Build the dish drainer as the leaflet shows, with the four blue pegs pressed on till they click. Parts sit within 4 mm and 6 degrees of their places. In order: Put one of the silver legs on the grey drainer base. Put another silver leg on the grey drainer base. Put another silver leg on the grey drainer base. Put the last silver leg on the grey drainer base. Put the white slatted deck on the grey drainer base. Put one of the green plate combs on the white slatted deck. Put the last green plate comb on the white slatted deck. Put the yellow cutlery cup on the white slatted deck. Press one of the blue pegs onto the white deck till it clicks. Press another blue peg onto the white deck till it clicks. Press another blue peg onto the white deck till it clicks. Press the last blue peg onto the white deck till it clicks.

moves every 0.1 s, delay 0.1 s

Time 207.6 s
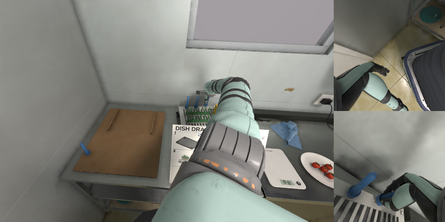C541 R572642438502600499532500595008t513527604i517547605m503549605e560563351 L444740183569573504572432489080t513510603i518411604m503410605e463629165 E442541

R499504498
hold
hold
hold
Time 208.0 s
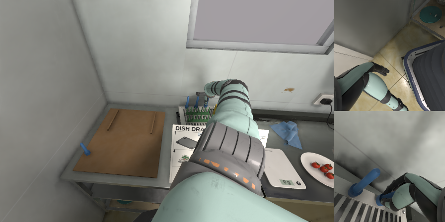C541 R572643438502600499532500595008t512527604i517547605m503549605e560564351 L444740184569573504572432489080t513510603i518411604m503410605e463629165 E442541

R499502499
R499506499
R499508499
R500510499
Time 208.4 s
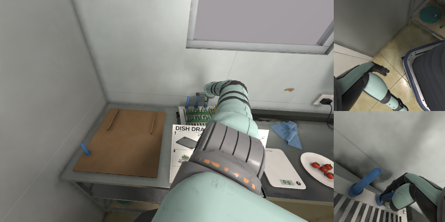C541 R572644438502600499532500595008t512527604i517547605m503549605e559566352 L444740184569573504572432489080t513510603i518411604m503410605e463629165 E442541

R500511499
R499513499
hold
R500509499t502513497i500493498m500495499
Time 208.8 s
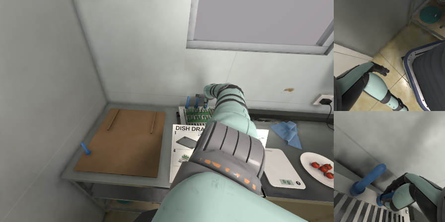C541 R572647439502600500532499595008t512527604i517546604m503549604e558570352 L444741184569572504572432489080t513510603i518411604m503410605e464629166 E442541

hold
hold
R500505499
R500501499
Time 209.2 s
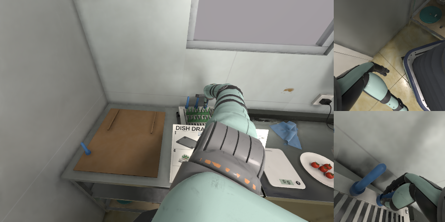C541 R573646439502600500532499595007t513527604i518546605m503549605e559569353 L445741184569572504572432489080t513510603i518411604m503410605e464629166 E442541

R500498500
R500495499
R499494499
R499495499
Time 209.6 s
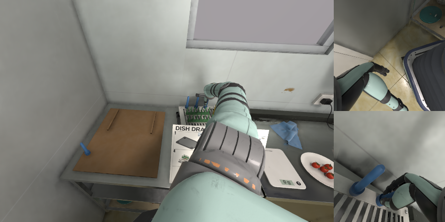C541 R572646438502600499532500595008t513527605i518546605m503549605e559567351 L444740184569573504572432489080t513510603i518411604m503410605e463629165 E442541

hold
hold
R500498499t500506498i500496499m500497499
R500499499t500500499i500499500m500499500
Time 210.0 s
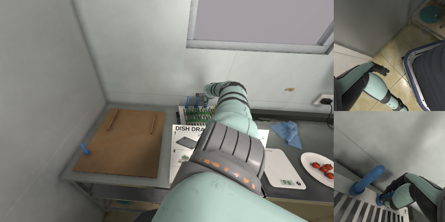C541 R572645438502600499532500595008t513527605i518546605m503549606e559567351 L444740183569573504572432489080t513510603i518411604m503410605e463629165 E442541

R499499499t500499500i500501500m500501500
R499500499t500499500i500502500m500502500
Rt500499500i500503500m500503500
Rt500498500i500503500m500503500
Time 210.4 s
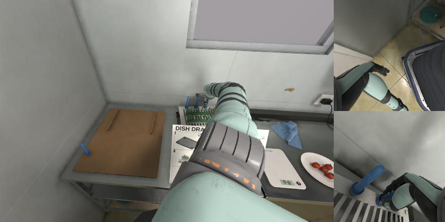C541 R572646438502600499532500595011t513525605i518547605m503550606e559567351 L444740183569573504572432489080t513510603i518411604m503410605e463629165 E442541

Rt500492500i500510500m500509500
Rt500489500i500514500m500512500
Rt500493500
hold
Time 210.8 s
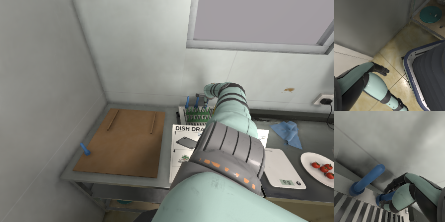C541 R572646438502600499532500595031t513516605i518559605m503561606e559568351 L444740184569573504572432489080t513510603i518411604m503410605e463629165 E442541

hold
R499486499
R499473498
R497460497
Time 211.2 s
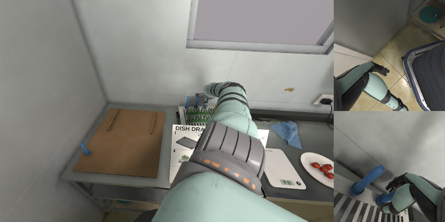C541 R572642438502600500532500595036t513515605i518563605m503564606e561562351 L444740183569573504572432489080t513510603i518411604m503410605e463629165 E442541

R493452495
R483451491499499500500
R473455486499497501500
R463466481499494501500
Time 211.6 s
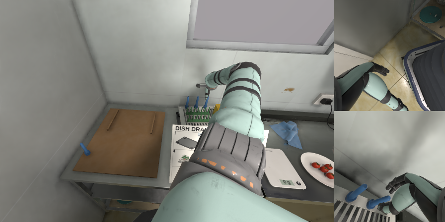C541 R567623436502600500531500595036t513515605i518563605m503564606e562540349 L444740183569573504573432489080t513510603i518411604m503410605e463629165 E442541

R455478478499492500500
R451489477499490500500
R450496476499488501500
R449498475499486501500
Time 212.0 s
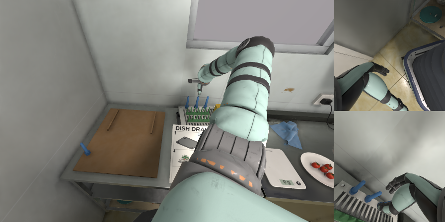C541 R548616427502600500518500598036t513515605i518563605m503564606e559527346 L444740184569573504572432489080t513510603i518411604m503410605e463629165 E442541

R449499475499485501500
R449499475500485501500
R449498475500485501500
R449498475499485501500
